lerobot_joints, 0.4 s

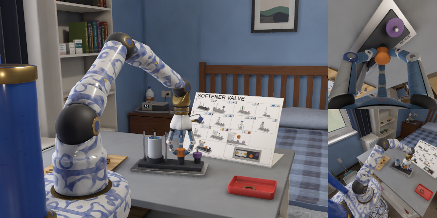R joints -12 50 -30 83 29 55 131, 599 -65 86, 0 2 -100, -92 -38 -1, 32, tips 0 -23 146, 20 12 145, -22 11 146. Torso joints 564. Base. Camera -643 -573 510, 89 42 -19, 42 -91 -2
{"j1.pos": -11.5, "j2.pos": 49.8, "j3.pos": -29.8, "j4.pos": 82.7, "j5.pos": 28.6, "j6.pos": 55.2, "j7.pos": 131.3, "grip.pos": 22, "thumb_x.pos": 0.0, "thumb_y.pos": -23.2, "thumb_z.pos": 146.0, "index_x.pos": 20.1, "index_y.pos": 12.5, "index_z.pos": 145.5, "middle_x.pos": -21.8, "middle_y.pos": 11.0, "middle_z.pos": 145.9, "t1.pos": 563.9, "forward.pos": 0.0, "left.pos": 0.0, "turn_left.pos": 0.0}

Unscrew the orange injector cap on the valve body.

{"j1.pos": -2.8, "j2.pos": 47.0, "j3.pos": -16.8, "j4.pos": 82.9, "j5.pos": 18.6, "j6.pos": 53.0, "j7.pos": 82.9, "grip.pos": 12, "thumb_x.pos": 0.0, "thumb_y.pos": -7.5, "thumb_z.pos": 139.2, "index_x.pos": 1.0, "index_y.pos": 0.6, "index_z.pos": 135.3, "middle_x.pos": 0.0, "middle_y.pos": 0.6, "middle_z.pos": 135.1, "t1.pos": 564.0, "forward.pos": 0.0, "left.pos": 0.0, "turn_left.pos": 0.0}
